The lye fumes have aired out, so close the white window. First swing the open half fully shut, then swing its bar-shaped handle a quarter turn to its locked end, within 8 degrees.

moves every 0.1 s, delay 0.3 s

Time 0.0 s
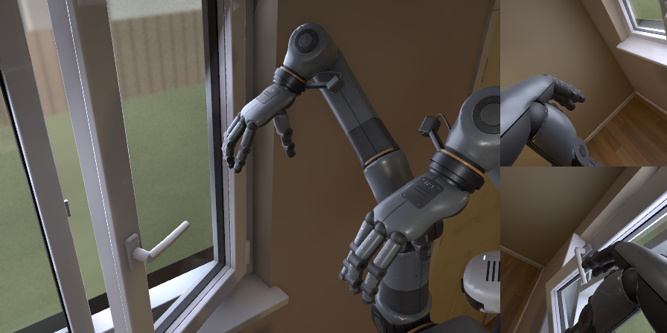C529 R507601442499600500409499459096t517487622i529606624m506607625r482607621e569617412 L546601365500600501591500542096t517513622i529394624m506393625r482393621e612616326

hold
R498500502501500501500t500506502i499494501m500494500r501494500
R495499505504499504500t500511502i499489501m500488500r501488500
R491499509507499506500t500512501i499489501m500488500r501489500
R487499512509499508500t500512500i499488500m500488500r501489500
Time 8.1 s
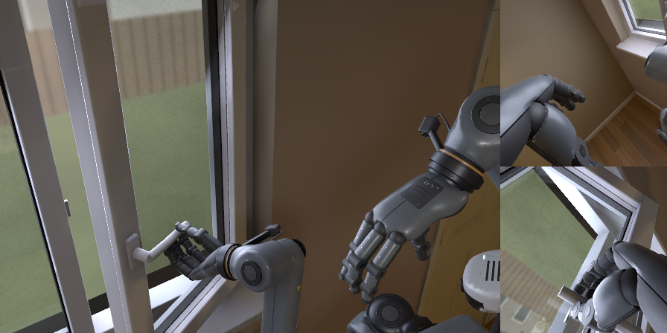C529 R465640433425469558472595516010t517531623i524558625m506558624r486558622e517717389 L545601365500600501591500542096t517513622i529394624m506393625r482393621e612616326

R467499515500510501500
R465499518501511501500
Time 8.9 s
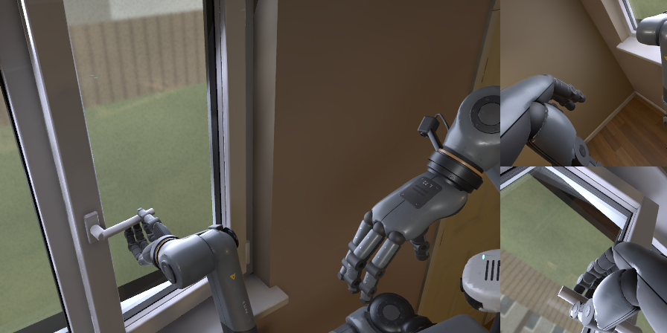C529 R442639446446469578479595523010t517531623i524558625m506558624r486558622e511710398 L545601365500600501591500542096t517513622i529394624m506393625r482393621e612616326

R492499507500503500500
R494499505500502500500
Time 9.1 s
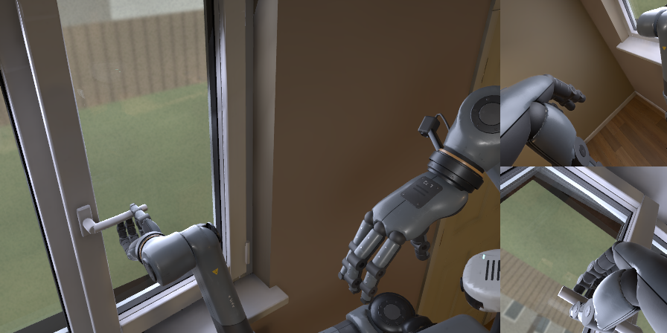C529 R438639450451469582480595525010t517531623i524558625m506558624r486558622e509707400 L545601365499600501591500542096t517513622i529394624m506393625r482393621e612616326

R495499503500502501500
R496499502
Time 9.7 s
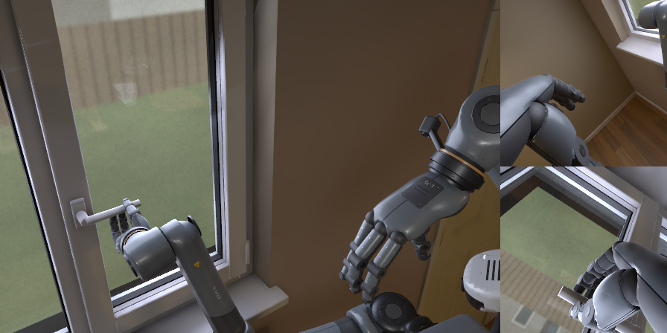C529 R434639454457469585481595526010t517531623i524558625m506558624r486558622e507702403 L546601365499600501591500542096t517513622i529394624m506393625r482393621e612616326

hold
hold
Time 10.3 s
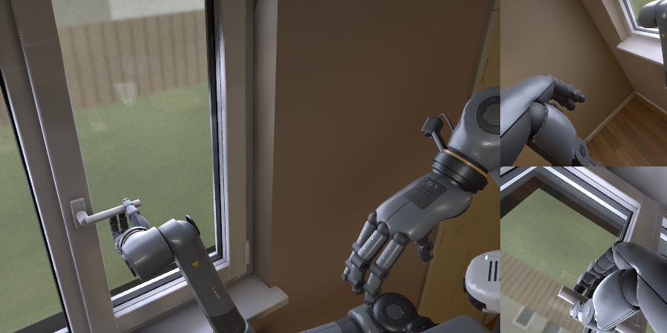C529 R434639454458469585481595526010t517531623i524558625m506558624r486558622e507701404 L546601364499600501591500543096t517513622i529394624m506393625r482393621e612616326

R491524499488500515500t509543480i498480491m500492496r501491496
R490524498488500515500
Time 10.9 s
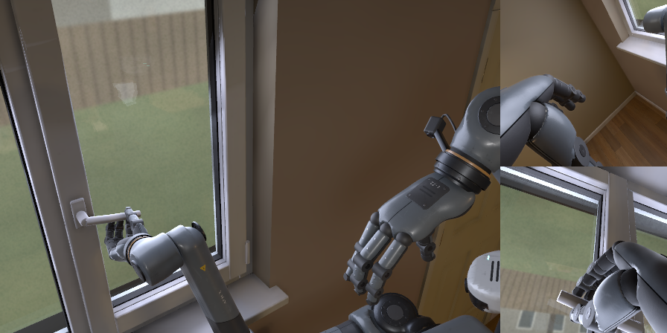C529 R433646454466474590452587507011t515528624i524554625m506556624r487557621e509706401 L547601364499600501591500542096t517513622i529394624m506393625r482393621e612616326

R483521493488499514500
R481520492487500515500e502510502
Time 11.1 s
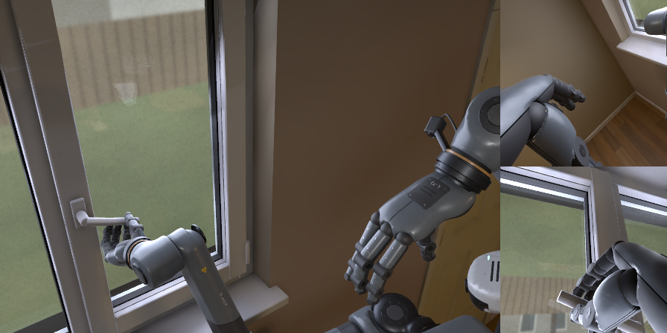C529 R431649453469478592442581500011t515528624i524554625m506556624r487557621e509708400 L547601364499600501591500542096t517513622i529394624m506393625r482393621e612616326

R480519491488500514500e499510508
R479517490488499514500e501509504
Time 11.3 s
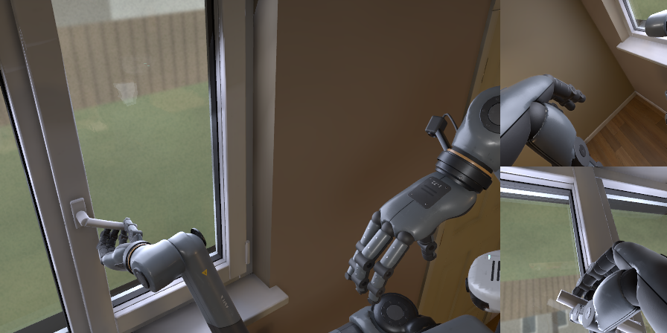C529 R430652452471482594433574493011t515528624i524554625m506556624r487557621e510710400 L547601365499600501591501542096t517513622i529394624m506393625r482393621e612616326

R477516487488498515500
R477514486488499515500
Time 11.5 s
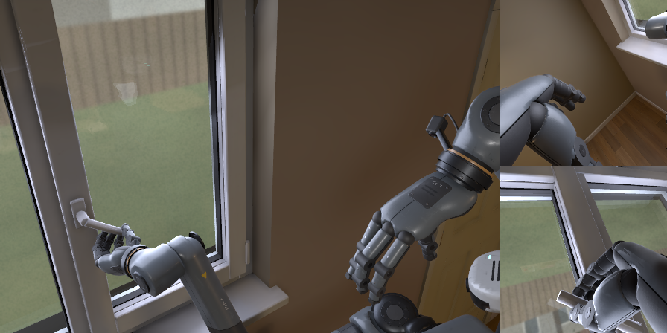C529 R428655450473487595424564487011t515528624i524554625m506556624r487557621e510711400 L548601365499600501591501542096t517513622i529394624m506393625r482393621e612616326

R476512485488499515500e500505504
R476510484489498515500e498505508
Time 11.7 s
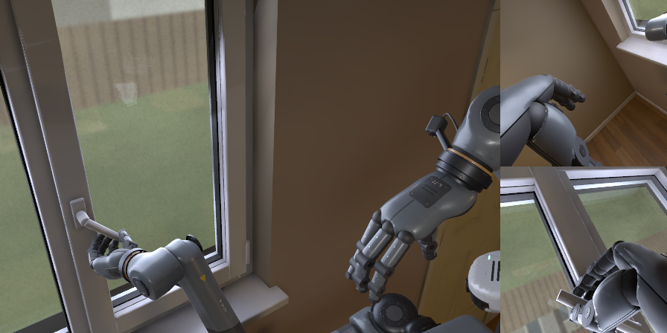C529 R426657449474492596418554482011t516528624i524554625m506556624r487557621e510713401 L548601365499600501591501542096t517513622i529394624m506393625r482393621e611616327

R476507483489498515500e500502502
R476505483489499515500
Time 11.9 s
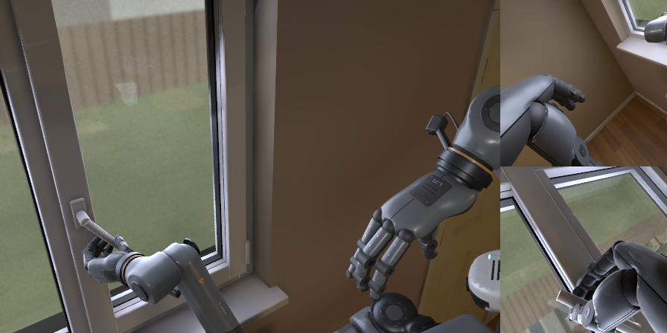C529 R423658447475498597412542478011t516528624i524554625m506556624r487557621e511714400 L548601365499600501591501542096t517513622i529394624m506393625r482393621e611616327

R478503484490499514500
R480501485492498513500
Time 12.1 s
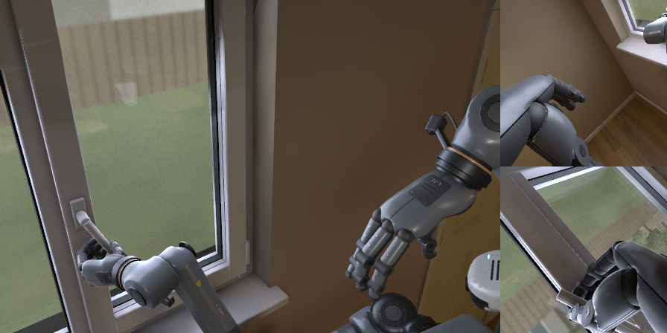C529 R420660445475503597408529475011t517527624i524554625m506555623r487556621e510715402 L548601366499600500591501542096t517513622i529394624m506393625r482393621e611616327

R482500487493498511500
R484499488494499509500
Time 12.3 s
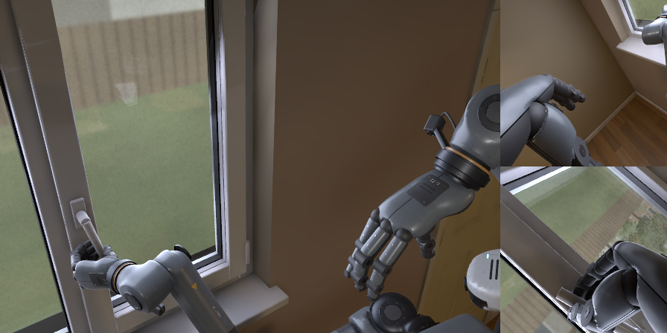C529 R417660442474508596405517473011t518527624i524554625m506555623r487555620e511715401 L547601366499600500591501543096t517513622i529394624m506393625r482393621e611616326

R488499492496499506500t504544479i498478488m500493496r500497499
hold
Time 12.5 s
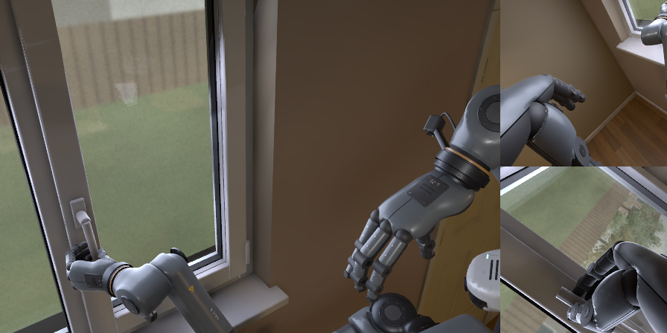C529 R414660440473512596404506472011t518527624i524554625m506555623r487554620e511714400 L547601365499600501590501543096t517513622i529394624m506393625r482393621e611616326

hold
hold
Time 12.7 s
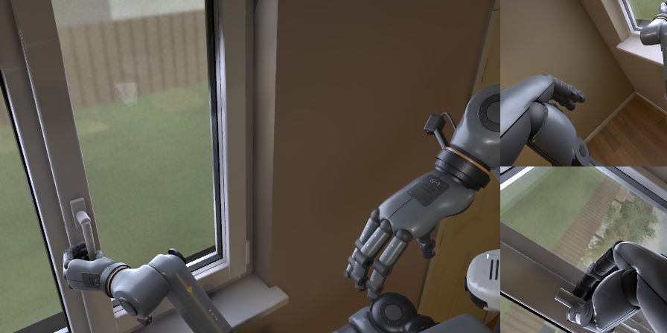C529 R413660440473514595404499472011t518526624i524553624m506554623r487554620e511714400 L548601366499600501591501542096t517513622i529394624m506393625r482393621e611616326

R494501495t503536487i499485493m500496498r500498499e499503505
R499501498t501513497i500495498m500499499r500499500e499507508
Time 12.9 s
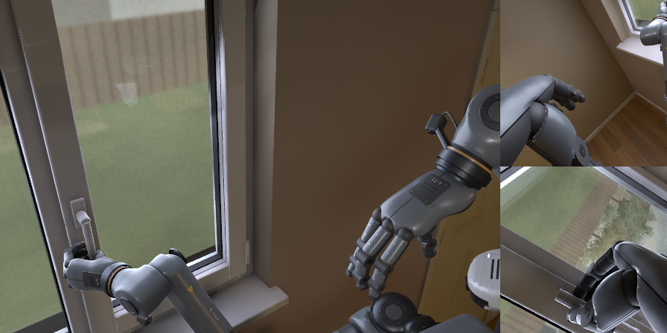C529 R413660440472515595404498472011t518525624i524552624m506553622r487554620e511714400 L548601366499600500591501542096t517513622i529394624m506393625r482393621e612616326

R502502500t500499500i500500499m500501500r500501500e500508507
R504502500t500498500i500501500e500508507
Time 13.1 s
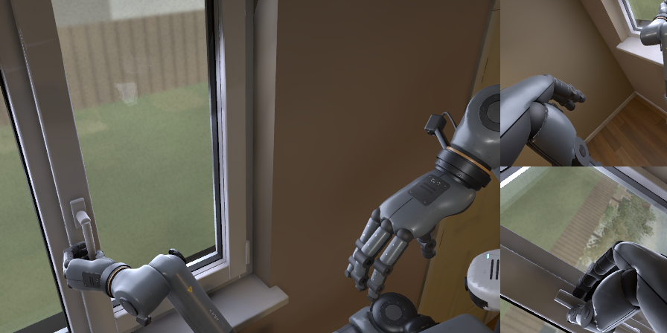C529 R413660440472515595404498472011t517525624i524552624m506553622r487553620e511714400 L547601366499600500591501542096t517513622i529394624m506393625r482393621e611616326

R506502500t501498500i500501500m500502500r500502500
R507500501t501499500i500502500m500502500r500503500
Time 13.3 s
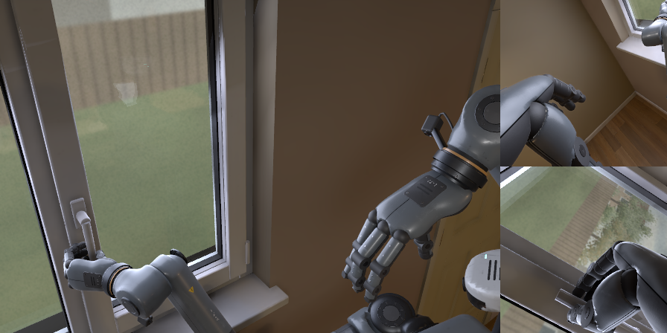C529 R413660440471514595404498471012t517525624i524553624m506554623r487554620e511716401 L546601365499600501590500543096t517513622i529394624m506393625r482393621e612616326

R508498496t501497499i501507499m500506500r499508500
R510497489t500495499i501515499m500513500r499515500
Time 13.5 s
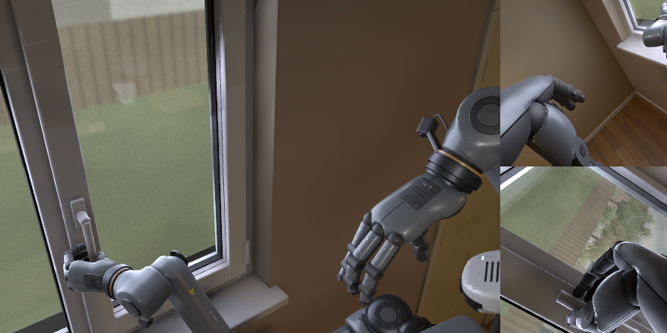C529 R414661439471514595404498471015t517523624i524554624m506555623r487555620e511717402 L545601364500600501590500543096t517513622i529394624m506393625r482393621e612616326

R512496479t499492499i502522499m500519500r498519500e502503500
R514496470t499489500i502520501m500519501r498518500e501503502
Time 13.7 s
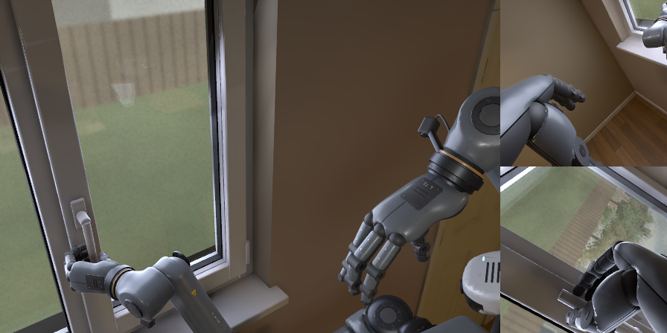C529 R415661439471514595404498471019t518522624i524557625m506558623r486558621e511718403 L545601365500600501591500543096t517513622i529394624m506393625r482393621e611617327

R514496466t499487500i502517501m500518501r499515500e500502502
R513497465t500488500i501512501m500514501r499513500e500500499
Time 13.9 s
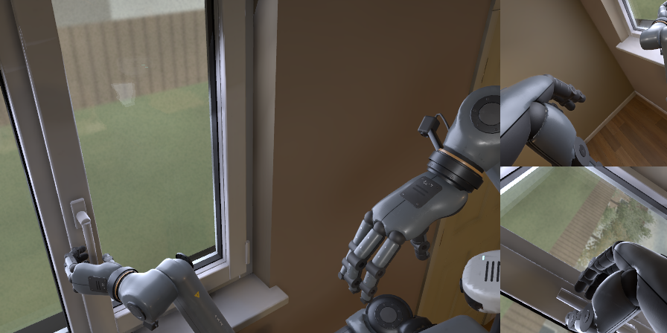C529 R417661436471514595404498471030t518519624i525566624m506566623r486568621e512719401 L545601365500600501591500542096t517513622i529394624m506393625r482393621e611617327

R510497473t500493500
R507498482
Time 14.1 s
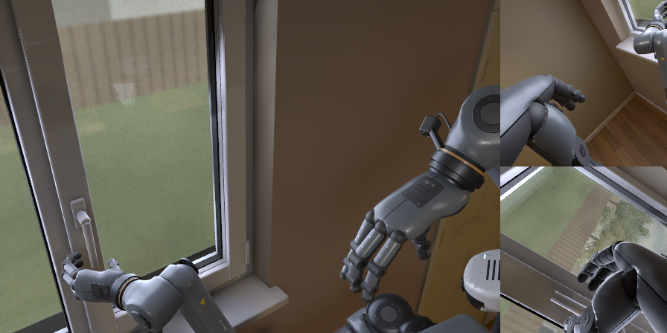C529 R420660430471514595404498471050t517512624i527580624m506579624r484579621e512719402 L546601365499600501591500542096t517513622i529394624m506393625r482393621e612616326

R504499491
hold
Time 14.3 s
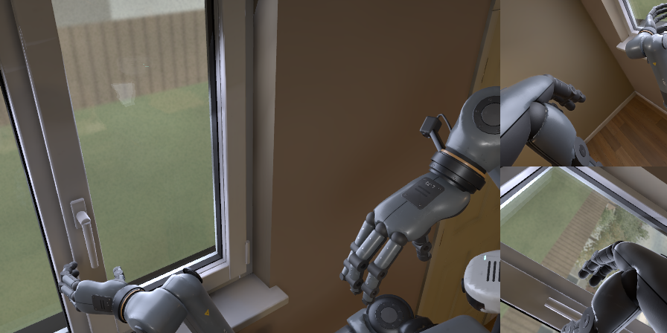C529 R423659422471514595404498471066t517505624i527588625m506588624r484588621e512720402 L546601365500600501591500542096t517513622i529394623m506393625r482393621e612616326

hold
hold
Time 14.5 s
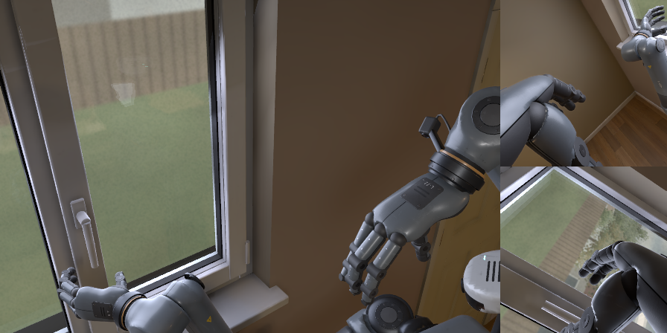C529 R424659419471514595404498471070t517503624i527589625m506590625r484590621e513719400 L545601365500600501591500542096t517513622i529394624m506393625r482393621e612616326

hold
hold
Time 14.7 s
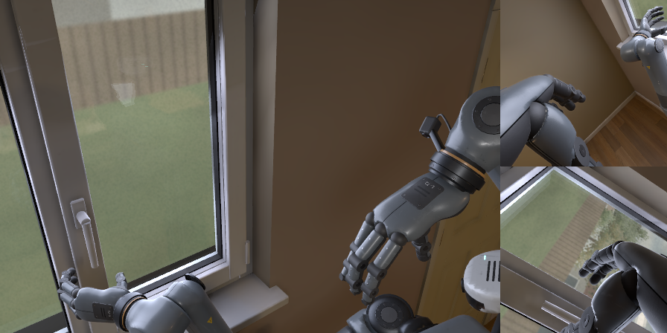C529 R424659419471514595404498471070t517503624i527589625m506590624r484590621e513719400 L546601365500600501591500542096t517513622i529394624m506393625r482393621e612616326

hold
R500500500
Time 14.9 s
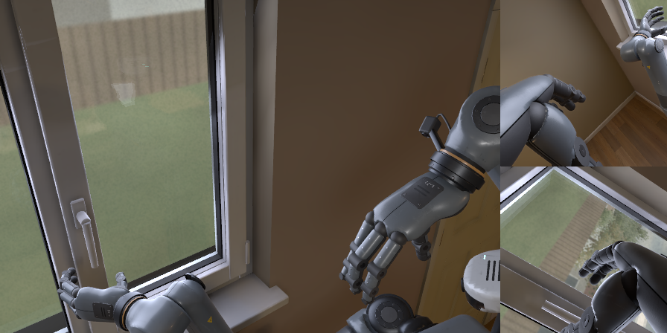C529 R424659419471514595404498471070t517503624i527589625m506590624r484590621e513719400 L546601365500600501591500542096t517513622i529394624m506393625r482393621e612616326

hold
hold
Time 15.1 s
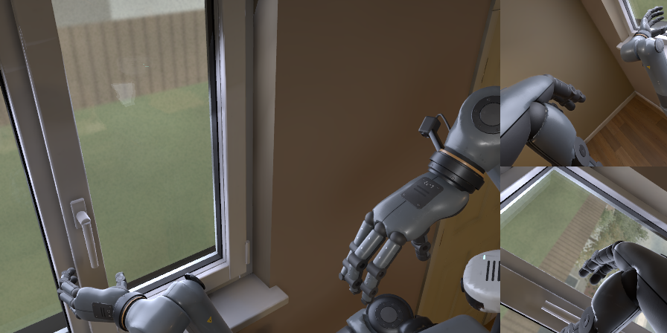C529 R424659419471514595404498471070t517503624i527589625m506590624r484590621e513719400 L545601365500600501591500542096t517513622i529394624m506393625r482393621e612616326

hold
hold
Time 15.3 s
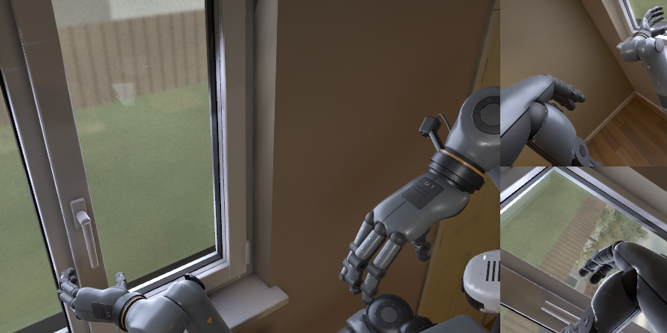C529 R424659419471514595404498471070t517503624i527589625m506590624r484590621e513719400 L545601365500600501591500542096t517513622i529394624m506393625r482393621e612616326

hold
hold
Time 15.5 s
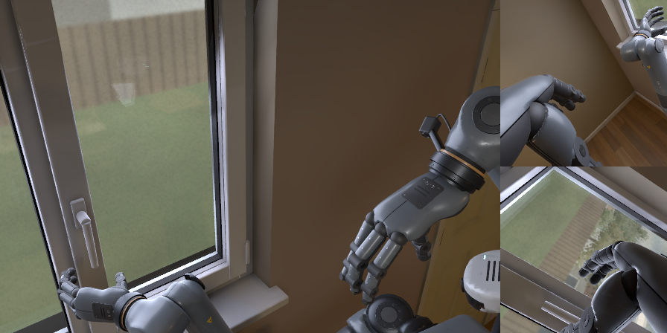C529 R424659419471514595404498471070t517503624i527589625m506590624r484590621e513719400 L546601365500600501591500542096t517513622i529394624m506393625r482393621e612616326

hold
hold
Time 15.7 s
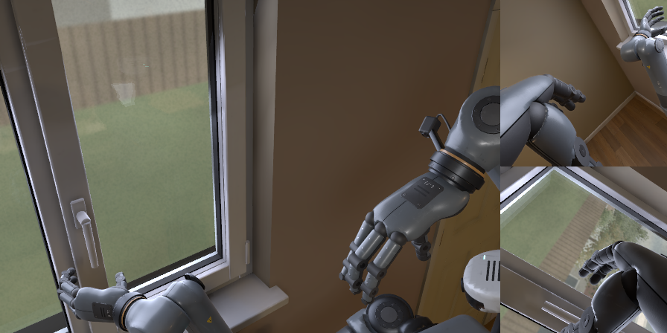C529 R424659419471514595404498471070t517503624i527589625m506590624r484590621e513719400 L546601365500600501591500542096t517513622i529394624m506393625r482393621e612616326

done
